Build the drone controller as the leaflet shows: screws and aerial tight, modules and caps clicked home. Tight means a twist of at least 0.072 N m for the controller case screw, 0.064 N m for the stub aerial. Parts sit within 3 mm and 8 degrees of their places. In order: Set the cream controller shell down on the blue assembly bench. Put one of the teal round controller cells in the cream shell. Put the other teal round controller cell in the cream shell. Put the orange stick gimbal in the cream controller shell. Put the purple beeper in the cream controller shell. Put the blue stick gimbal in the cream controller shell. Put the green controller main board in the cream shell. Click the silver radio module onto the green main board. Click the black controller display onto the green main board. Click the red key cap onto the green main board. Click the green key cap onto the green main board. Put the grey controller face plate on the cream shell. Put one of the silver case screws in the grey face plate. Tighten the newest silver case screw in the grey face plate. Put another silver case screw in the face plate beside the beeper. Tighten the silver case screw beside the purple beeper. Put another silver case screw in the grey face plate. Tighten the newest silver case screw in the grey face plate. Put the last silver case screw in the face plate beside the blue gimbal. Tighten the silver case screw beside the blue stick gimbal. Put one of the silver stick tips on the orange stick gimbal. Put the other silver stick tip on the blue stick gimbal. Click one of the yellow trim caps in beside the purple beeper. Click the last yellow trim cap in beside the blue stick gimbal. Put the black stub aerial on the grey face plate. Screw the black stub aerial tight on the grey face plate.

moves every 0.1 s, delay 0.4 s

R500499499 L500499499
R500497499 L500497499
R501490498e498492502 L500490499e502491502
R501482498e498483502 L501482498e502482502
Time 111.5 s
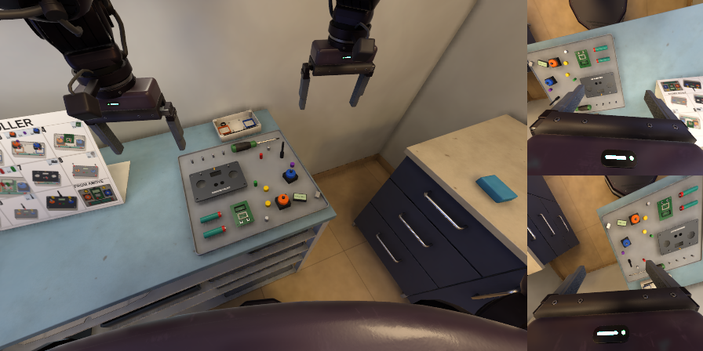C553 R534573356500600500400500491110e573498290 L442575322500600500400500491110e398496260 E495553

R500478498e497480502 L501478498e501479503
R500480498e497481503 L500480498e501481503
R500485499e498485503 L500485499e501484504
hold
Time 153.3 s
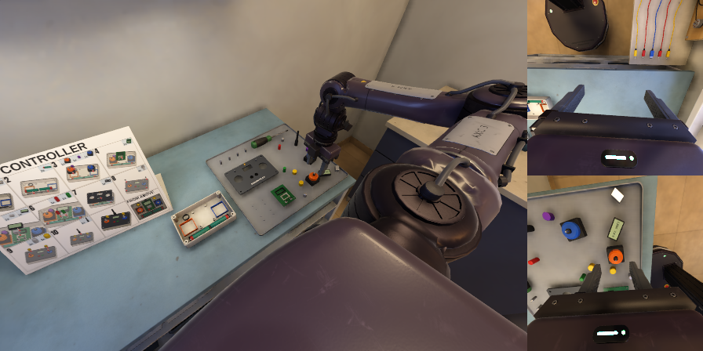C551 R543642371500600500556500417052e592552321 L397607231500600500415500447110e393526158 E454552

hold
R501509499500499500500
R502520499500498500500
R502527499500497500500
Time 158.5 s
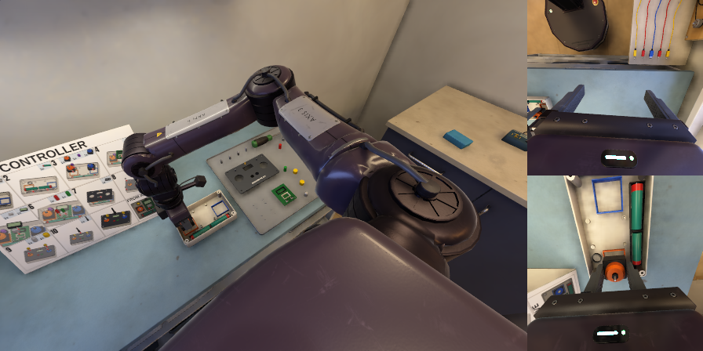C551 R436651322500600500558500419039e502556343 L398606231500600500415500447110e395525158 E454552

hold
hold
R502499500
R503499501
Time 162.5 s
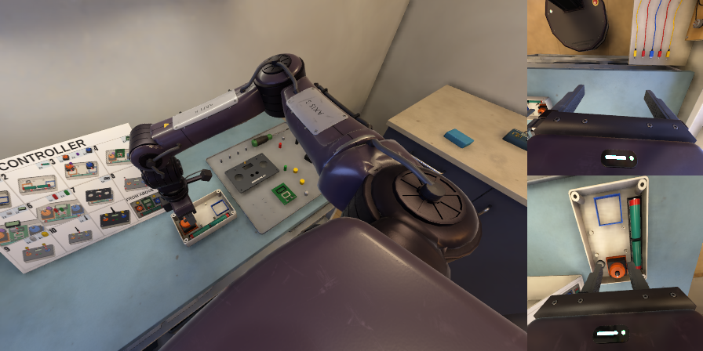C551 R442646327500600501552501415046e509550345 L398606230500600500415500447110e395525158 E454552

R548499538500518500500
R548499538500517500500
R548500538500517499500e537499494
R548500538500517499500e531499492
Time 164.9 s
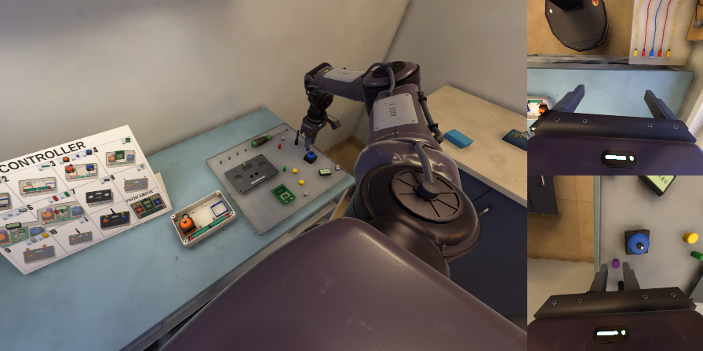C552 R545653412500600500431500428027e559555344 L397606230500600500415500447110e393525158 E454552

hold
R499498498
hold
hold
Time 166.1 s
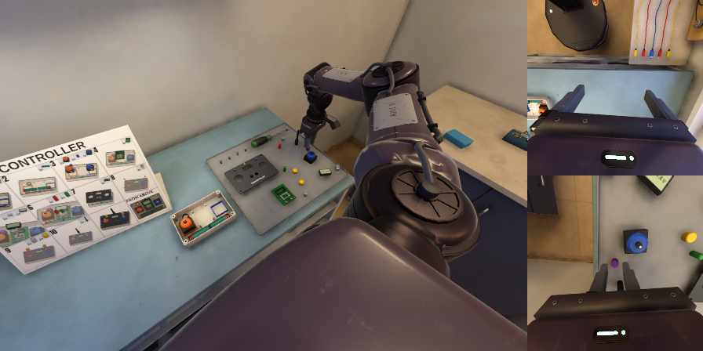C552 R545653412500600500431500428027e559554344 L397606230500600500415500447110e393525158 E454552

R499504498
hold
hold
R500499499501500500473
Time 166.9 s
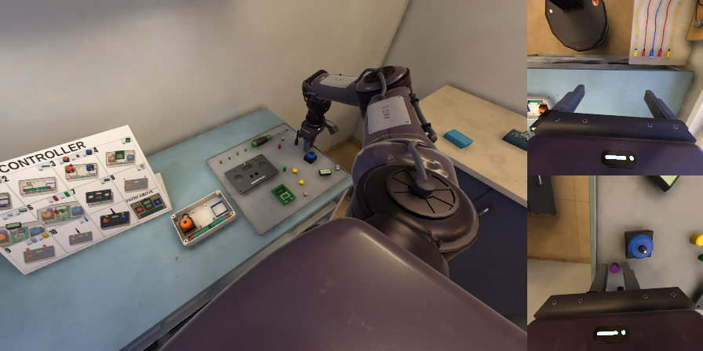C552 R545658412500600500431500428027e557557345 L397606230500600500415500447110e393525158 E454552

hold
hold
hold
hold
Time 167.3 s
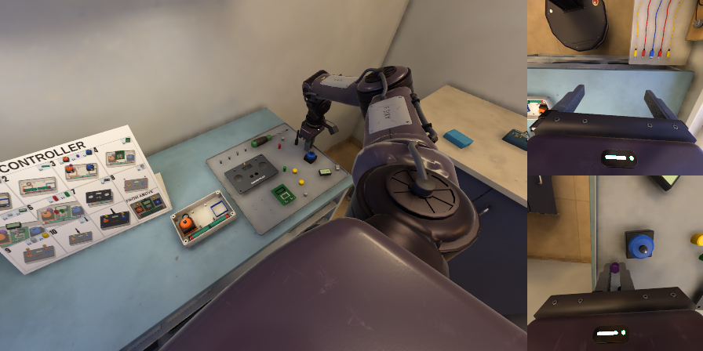C552 R545658412500600500431500428014e558557345 L397606230500600500415500447110e393525158 E454552

hold
hold
hold
R500489498
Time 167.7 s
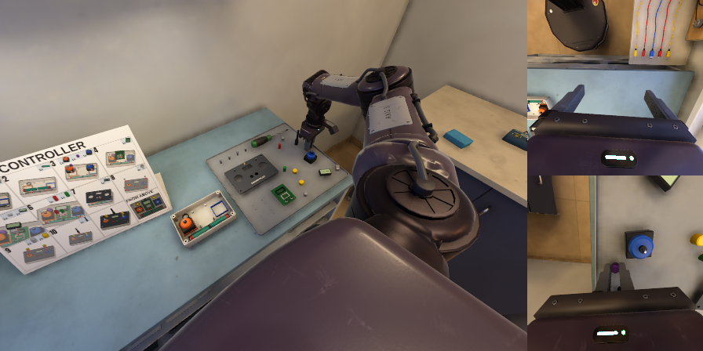C552 R545658412500600500431500428014e558557345 L397606230500600500415500447110e393525158 E454552

R498479497500499500500
R488475489500491500500
R475478480500482500500
R463486472500473499500
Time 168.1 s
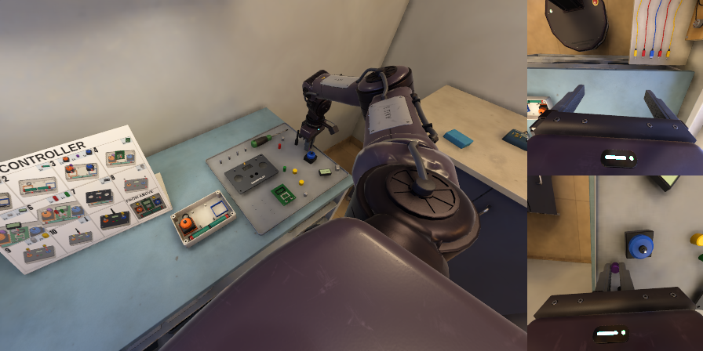C552 R545658412500600500431500428014e558557345 L397606230500600500415500447110e393525158 E454552

R454495466499465499500
R450499464499462500500e497495502
R450500464500463501500e494494503
R450499463500463501500
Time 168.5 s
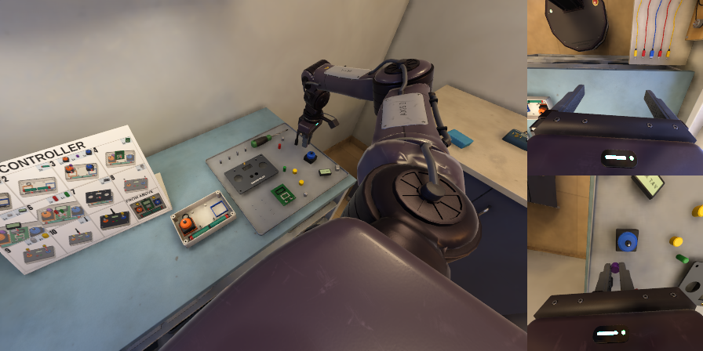C552 R539649408500600501441500419014e564552342 L397606230500600500415500447110e393525158 E454552

R451499463500463500500
R450499463500463500500
R450499463499463500500
R451499463499462500500e468494510
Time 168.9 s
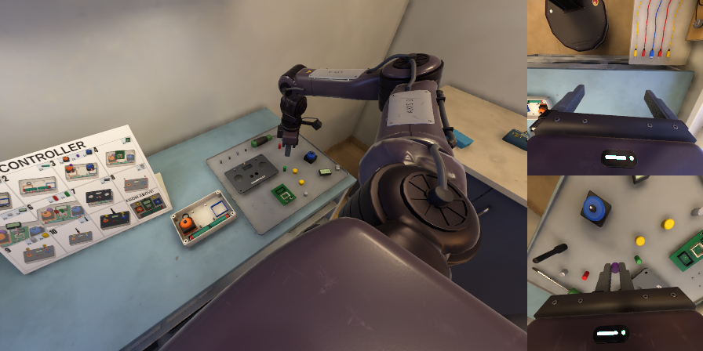C552 R518648393500600501494501400014e564550342 L397606230500600500415500447110e394525158 E454552

R451499464500462500500e464493509
R450499464500463500500e460495508
R450499464500463500500e455496505
R450499464500463501500
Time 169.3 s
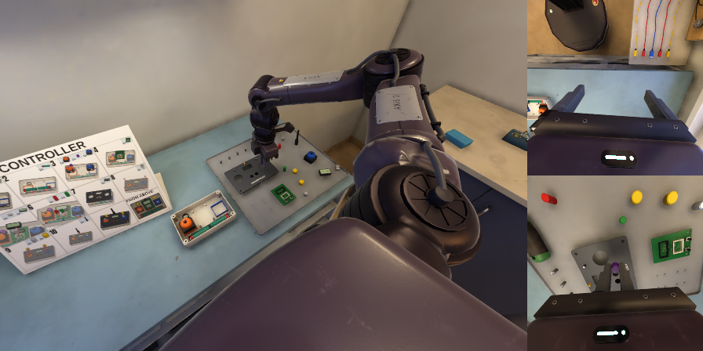C551 R495648377500600500550500413014e556549346 L398606231500600500415500447110e394525158 E454552

R451499464500463500500
R451499464500463500500
R451500465500463500500
R451499465499463501500e447497487
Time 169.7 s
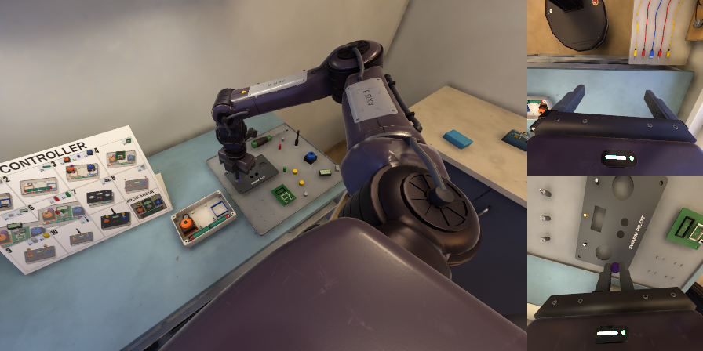C551 R473648361500600500590500456014e538547349 L398606230500600500415500447110e394525158 E454552

R453500465499464501500e449496483
R461506470500470501500
R471513478500477500500
R485515489500488500500
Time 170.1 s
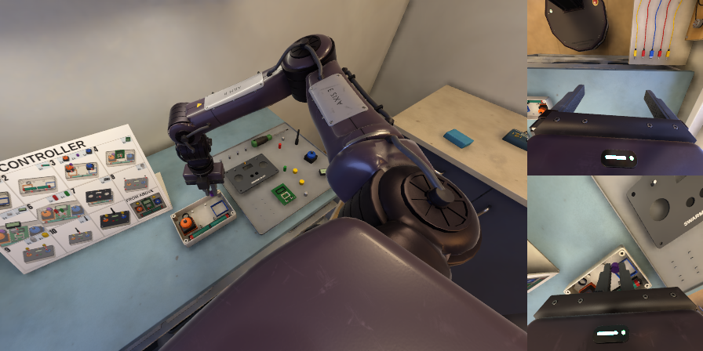C551 R451648345501600500599499512014e517545347 L398606230500600500415500447110e394525158 E454552

R497513497500497501500
R502507501
R503502501
hold
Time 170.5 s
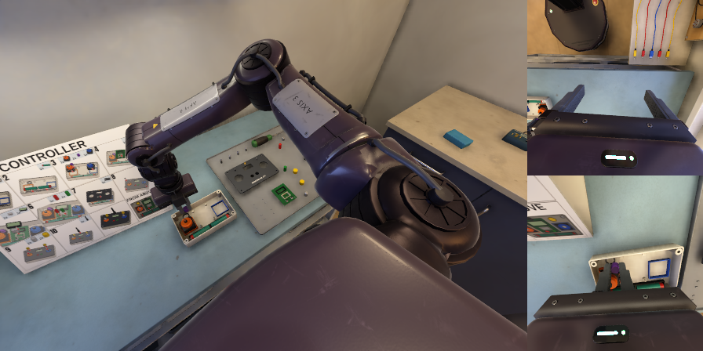C551 R433651332501600500583499556014e498546340 L398606230500600500415500447110e395525158 E454552

hold
R501499500
hold
R502499501
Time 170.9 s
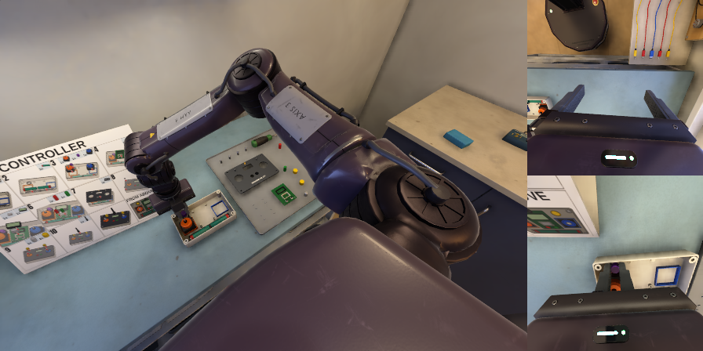C551 R432655331500600500581500558014e496548339 L398606230500600500415500447110e394525158 E454552

R503500502
hold
hold
hold
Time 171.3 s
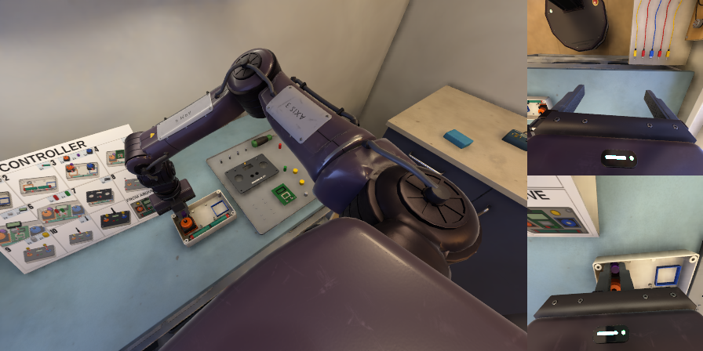C551 R432655332500600500581500558014e496548339 L398606230500600500415500447110e394525158 E454552

hold
hold
hold
hold
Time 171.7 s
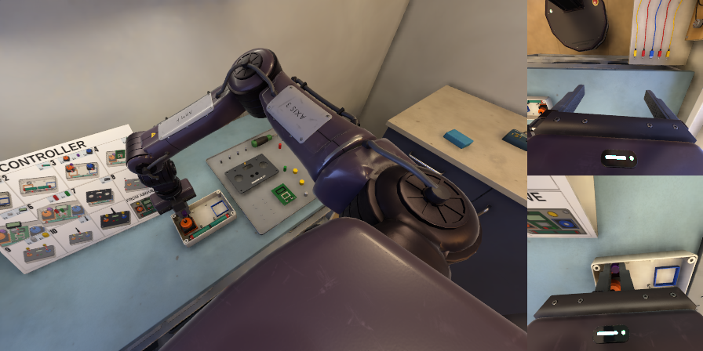C551 R432655332500600500581500558014e496548339 L398606230500600500415500447110e394525158 E454552

R501502499 Le498494503
R501505499500499500500
R501507500
R501507500
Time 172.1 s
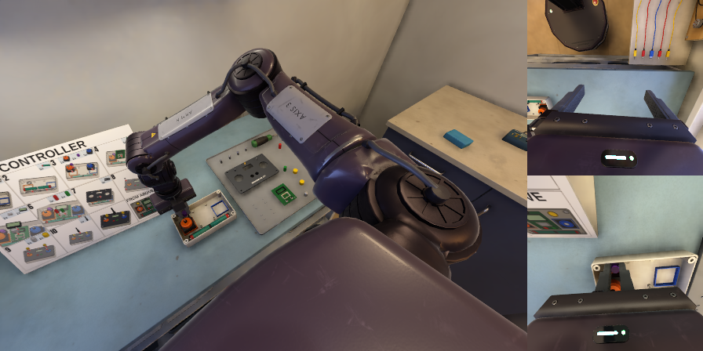C551 R432655332500600500581500558014e496548339 L398606230500600500415500447110e394525158 E454552

R501503500500500501500
hold
hold
hold
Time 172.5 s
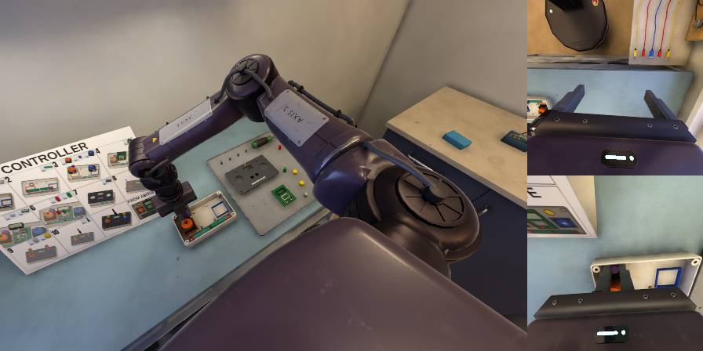C551 R432659332501600500581500559014e495550339 L398608230500600500415500447110e394526158 E454552

hold
R501500499
hold
hold
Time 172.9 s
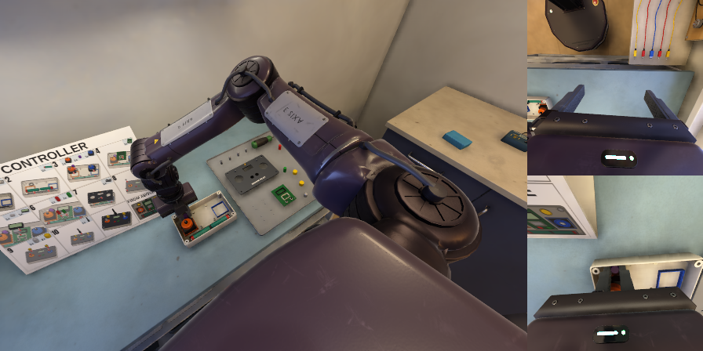C551 R432660332500600500581500559014e495551339 L398607230500600500415500447110e394526158 E454552

hold
hold
hold
R501500499500500500510
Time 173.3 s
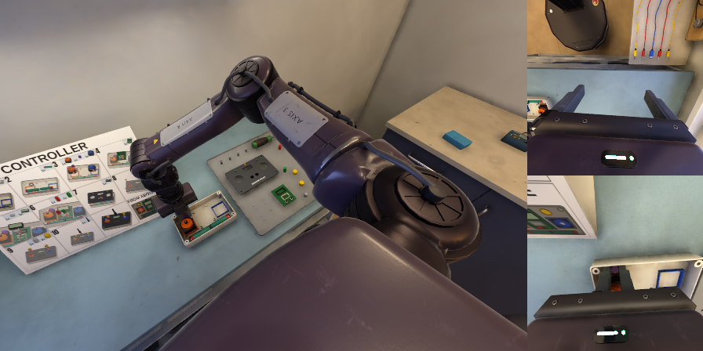C551 R432660332500600500581500559014e495551339 L398607230500600500415500447110e394526158 E454552

R501500499500500500506
hold
hold
hold
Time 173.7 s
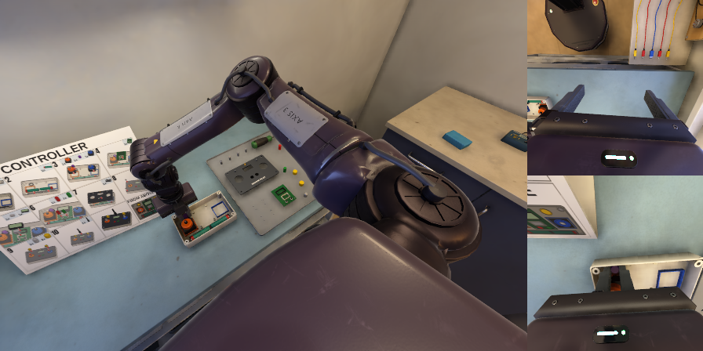C551 R432660332500600500581500559014e495551339 L398607230500600500415500447110e394526158 E454552

hold
hold
hold
hold
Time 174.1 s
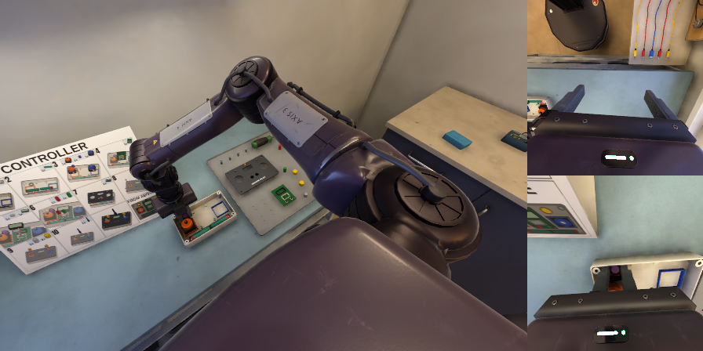C551 R432660331500600500581500559020e495551339 L398607230500600500415500447110e394526158 E454552

hold
hold
hold
hold
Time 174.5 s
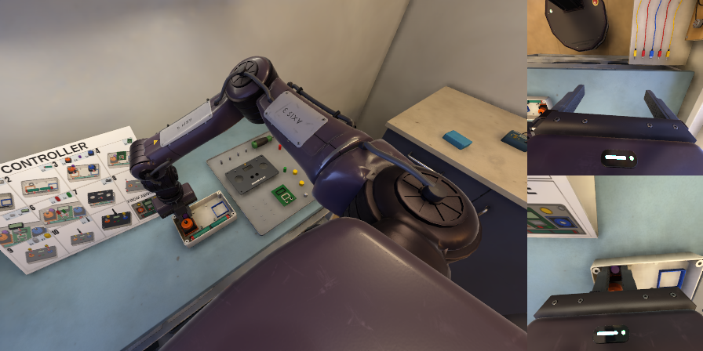C551 R432660332500600500581500559020e495551339 L398607230500600500415500447110e394526158 E454552

R502489500
R504476501
R513463507
R525459514500499500531
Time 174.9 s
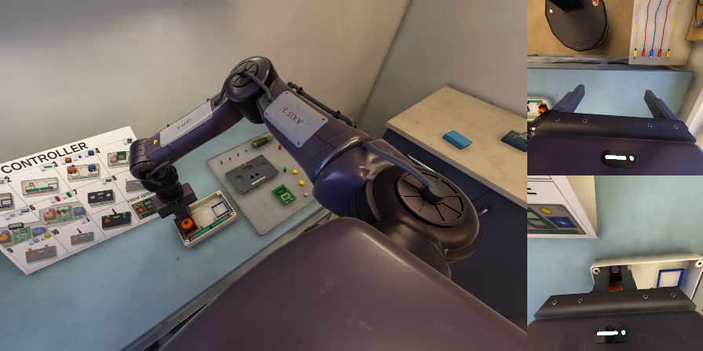C551 R432660332500600500581500559020e495551339 L398607230500600500415500447110e394526158 E454552

R540470522500498500500
R551486528500498500500e546487514
R556495532499498500500e551493512
R556499532499497500500e550496508
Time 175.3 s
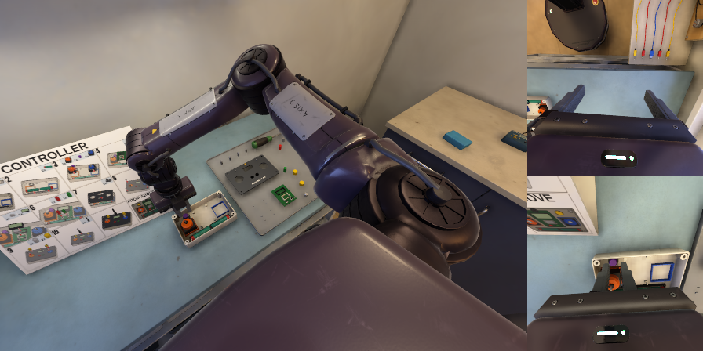C551 R434650333500600500581500559020e500545341 L398607230500600500415500447110e394526158 E454552

R556500531500497500500e549502504
R555500531501498500500e552508501
R556500531500498499500e550510498
R556499532500497499500e547506494
